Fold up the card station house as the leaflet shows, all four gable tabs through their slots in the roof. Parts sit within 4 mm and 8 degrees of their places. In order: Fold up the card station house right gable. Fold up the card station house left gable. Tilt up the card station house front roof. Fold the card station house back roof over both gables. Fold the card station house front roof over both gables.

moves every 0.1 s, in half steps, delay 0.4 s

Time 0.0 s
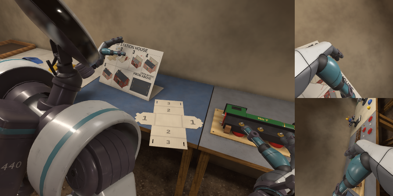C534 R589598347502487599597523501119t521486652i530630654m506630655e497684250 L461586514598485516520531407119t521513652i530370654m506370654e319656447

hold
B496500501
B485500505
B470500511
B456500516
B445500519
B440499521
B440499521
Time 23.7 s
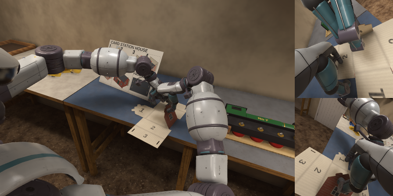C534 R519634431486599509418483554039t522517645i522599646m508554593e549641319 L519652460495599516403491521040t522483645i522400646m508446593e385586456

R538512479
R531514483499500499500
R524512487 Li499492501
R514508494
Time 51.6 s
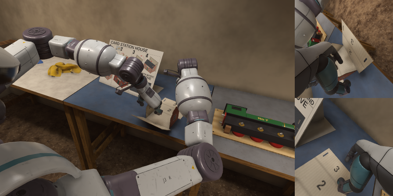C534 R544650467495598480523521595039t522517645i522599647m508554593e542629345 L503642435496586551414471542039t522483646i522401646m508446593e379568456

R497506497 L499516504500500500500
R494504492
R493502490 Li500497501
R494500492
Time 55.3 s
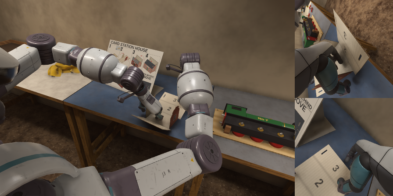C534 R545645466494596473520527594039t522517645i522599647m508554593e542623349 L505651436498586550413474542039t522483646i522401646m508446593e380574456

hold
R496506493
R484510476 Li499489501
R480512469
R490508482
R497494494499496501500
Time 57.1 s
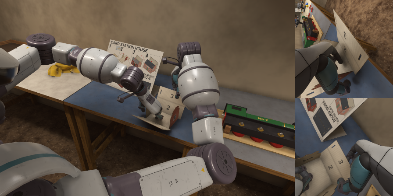C534 R535627447501596473499527596040t522517645i522599647m508554593e549621339 L505650436498586550413474542039t522483646i522401646m508446593e380574456

R480504469i500499500e510500479
R484506473e514490475
R486508477e514484475
R490508484i500497500e511488480 Li499488502
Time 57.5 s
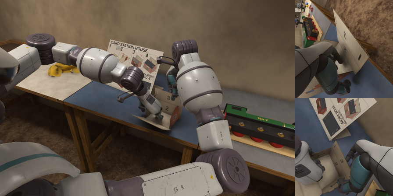C534 R529623437502596473498527596040t522517645i522600646m508554593e554619331 L505650436498586550413474542039t522483646i522401646m508446593e380574456

R493512490
R499514496
R501514499i500496500
hold
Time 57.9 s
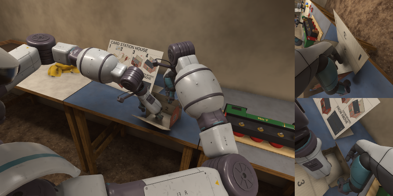C534 R525623431502596473498527596041t522517645i522601646m508554593e556618326 L505651436498586550413474542039t522483646i522401646m508446593e380574456

hold
Ri500498500
hold
hold
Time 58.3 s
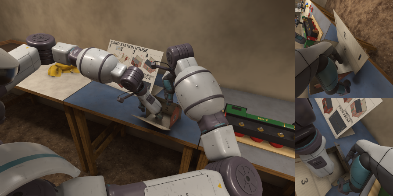C534 R523625429501596473498527596040t522517645i522599646m508554593e557618323 L505650436498586550413474542039t522483646i522401647m508446593e380574456

R503510503 Li499489501
R504516501i500499500
R503518500
R501516499
R500518497i500501501
R499520496
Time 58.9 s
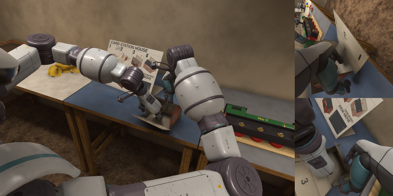C534 R523626429501596473498527596039t522517645i522598646m508554593e557618323 L505650436498586550413474542039t522483646i522401647m508446593e380574456

hold
Ri500502501
R500518500i500502502
hold
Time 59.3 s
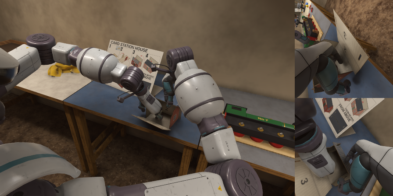C534 R523627429501597474498526597039t522517645i522597646m508554593e557619322 L505650436498586551413474542039t522483646i522401646m508446593e380574456

R500514500 L500512503
R506496503494492503500i499503502 L496484496
R511480506494482503500 L494452489
R516476507499474504500i500501500 L493426482i500499500e494450494
R516482507500468506500i500499499 L489418477i501508499e493446493
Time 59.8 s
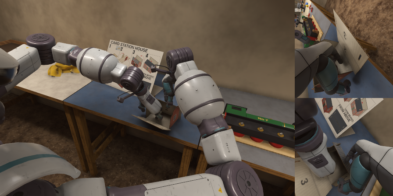C534 R523627429501597475498525597039t522517645i522598646m508554593e557620321 L504650436498586551413474542039t522483646i522400646m508446593e380574456

R517494506500466506500 L486422475500500500500i501510499e487458496
R518500507500466506500 L484428473499502496500e479462496
R520506508501466507500 L482438465499504490500
R518504507503464506500 L479446453499506487500
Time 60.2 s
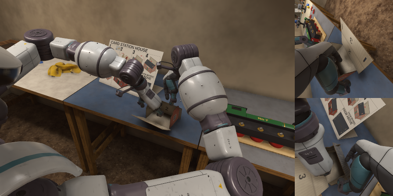C534 R526624430502597474484526595040t522517645i522600648m508554593e557618323 L503640434497586551413472542044t522483646i521391647m508446593e379568456

R518502504503464506500 L480460443499508484500
R520500506503464506500 L482474436500508483500
R521502507500464506500 L486494429500508480500e484506501
R518504507500466506500 L489504424500510480500
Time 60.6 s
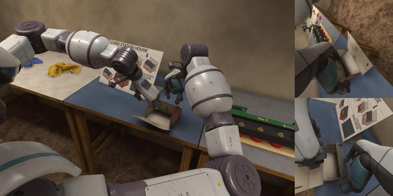C534 R530624431504597476459524588040t522517645i522599647m508554593e557617325 L500625427502586551413477544040t522483646i522400647m508446593e374560455

R517504506501468504500 L491512424501510482500
R516504504501470504500 L493516428500508483500
R511512500500478503500 L496528439500508486500
R504520499500488503500 L499540459500506489500
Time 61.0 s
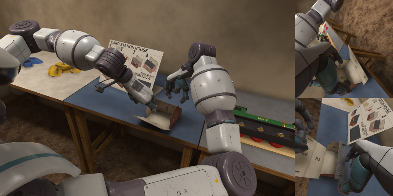C534 R534624433506598479436520574040t522517645i522599647m508554593e556617328 L497621413517585550414488549040t522483646i522400647m508446593e369560456

R500524497 L503548480500504492500e506544506
R499524496500498500500 L504550496e506536503
R497516494 L504542504
R497512497 L503530506
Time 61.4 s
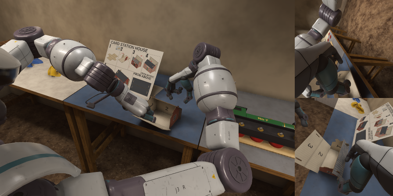C534 R537626433507598481423517561040t522517645i522599647m508554593e554617331 L496625399529582550416498554040t522483646i522400647m508446593e370566457

R499506499 L503514503
hold
hold
L500500500
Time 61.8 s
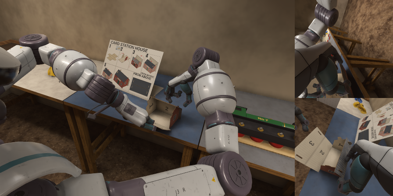C534 R536630432507598481422517560040t522517645i522599647m508554593e554619330 L497634398532581549416500555040t522483646i522400647m508446593e371574458

L500502503
L508508517
L517510534
Ri500500499 L525494545497502503500
L531472551494502503500e496466496
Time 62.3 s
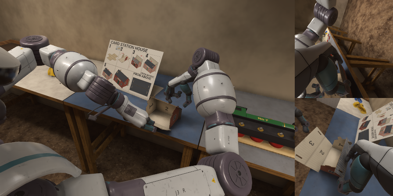C534 R536630432507598482422517560039t522517645i522599647m508554593e554620329 L497635398532581549416500555040t522483646i522400647m508446593e371576458

L535456555493500504500
L538452558492500506500
L541460561492500506500t500500499
Ri500501501 L541472561493500504500
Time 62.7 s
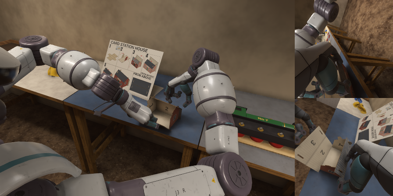C534 R536631432507598482422517560039t522517645i522599646m508554593e554620329 L501635405532582548417500556040t522483646i522400647m508446593e370576458

L535484552493500504500i500501500e516486496
L528492542494500503500e514494497
Re503496497 L521498533496500501500e510500499
L516504527496500501500
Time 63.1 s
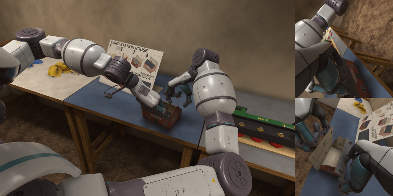C534 R536631432507598481422517560039t522517645i522599646m508554593e554620329 L509626417528586543417500556039t522483645i522400647m508446593e371568457

L514504523497498503500
L511508520496498504500
L510508516
L508510514496500501500
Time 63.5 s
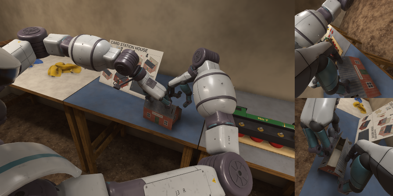C534 R536631432507598482422517560040t522517645i522600646m508554593e554620329 L515625425527588539417500556039t522483645i522401647m508446593e373566456

Ri500499500 L508508511496500501500
L506506508497500503500t499500501i499499500
L504504504
hold
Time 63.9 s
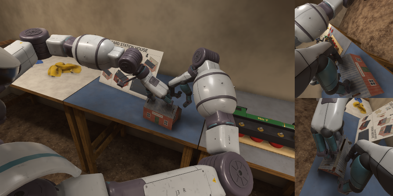C534 R536631432507598482422517560040t522517645i522600646m508554593e555619329 L517626429525590537417500556039t522483645i522401646m508446593e375568456

hold
hold
L503506506499500501500
L506510508
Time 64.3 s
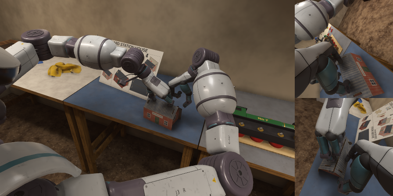C534 R536631432507598482422517560040t522517645i522599646m508554593e555619329 L518627430523591535417500556039t522483645i522401646m508446593e376569456

L506512508497500500500
L504514507
L504518510t499500500
L506522508
L506522508
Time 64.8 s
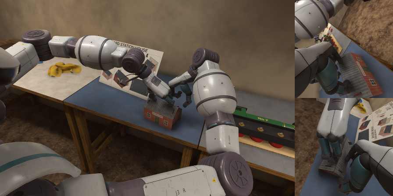C534 R536631432507598482422517560039t522517645i522599646m508554593e555619329 L518628431523591535417500556039t522483645i522401646m508446593e377569456

L504522510499500501500
hold
Ri500500501
R503502503t500499503i500502503 L504520507t500501502i499497503
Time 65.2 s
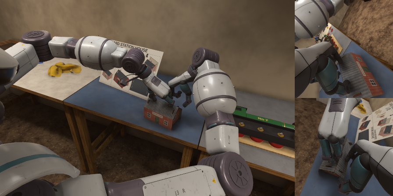C534 R536630432507598482422517560039t522517645i522599646m508554593e555619329 L518628431523591535417500556040t522484645i522401646m508446593e377570456

R506490506t500497507i500506509 L499506504t500504507i499497509e497496500
R511476508t500494508i500509509 L490490499t499509509i499490510e486484500
R517464500t498491505i500513506 L473476499t497511506i500489507
R520454486t500489502i500511501e514462489 L455460497t498510502i501486501
R524448465t501488501i500509499e525452469 L434450499t501510500i500489499
R530442453t504487500i500508498e527454459 L421450500t504511500i500489499
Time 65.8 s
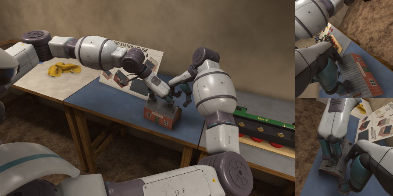C534 R536629432507598482422517560042t522515648i522601650m508554593e555619329 L518627431523591534417500556041t522485647i522401649m508446593e377570456

R533442448t500488500i500509499e528450452 L415452503t502512500i500491499
R534446446t499488499i500510498e525452452 L415454506t500511498i500491498
R534446449t498491498i500508498e521456453 L419456507t499508498i500493498
R528454455t499495499e518454456 L426458506t500505499
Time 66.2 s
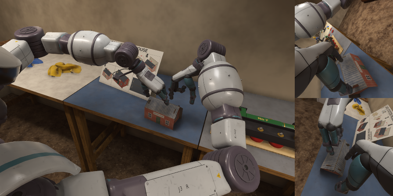C534 R541620430507598481422517560061t522503653i521616656m508554593e557611328 L509620431523591534417500556062t520497654i521384655m508446593e368565457

R521466467e513464467 L443468503
R514478477 L463480503
R507492490 L484492501
hold
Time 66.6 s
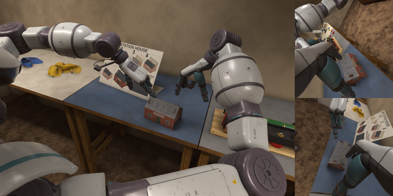C534 R547609419508598482422517560082t522488652i521627653m508554593e563601317 L492610432523591534417500556081t521511652i521374654m508446593e350562456

hold
L500500500
hold
hold
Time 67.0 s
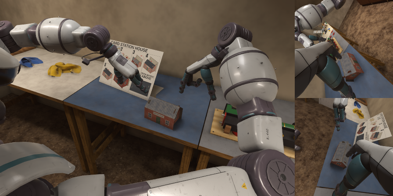C534 R551603413507598482422517560085t521486652i521629653m508554593e564597313 L483606432523591534417500556085t522514652i521371653m508446593e341561455

R500498500
R497498500
R497498500
hold
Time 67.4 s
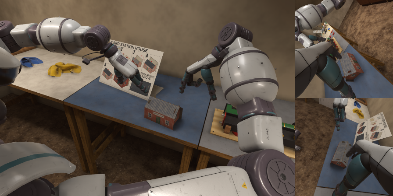C534 R551603413507598481422517560085t521486652i521629653m508554593e564596313 L483605432523591534417500556085t522514652i521371653m508446593e341561455

hold
hold
hold
hold
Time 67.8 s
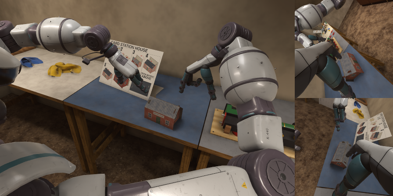C534 R550603413507598481422517560085t521486652i521629653m508554593e564596313 L483606432523591534417500556085t522514652i521371653m508446593e341561455

hold
hold
hold
hold
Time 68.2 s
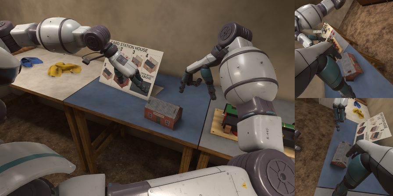C534 R550603413507598481422517560085t521486652i521629653m508554593e564596313 L483606432523591534417500556085t522514652i521371653m508446593e341561455

hold
hold
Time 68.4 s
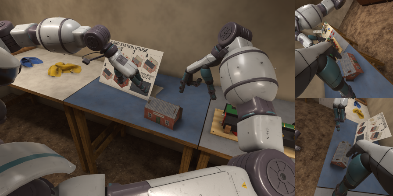C534 R550603413507598481422517560085t521486652i521629653m508554593e564596313 L483606432523591534417500556085t522514652i521371653m508446593e341561455

hold
hold
hold
hold
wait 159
done
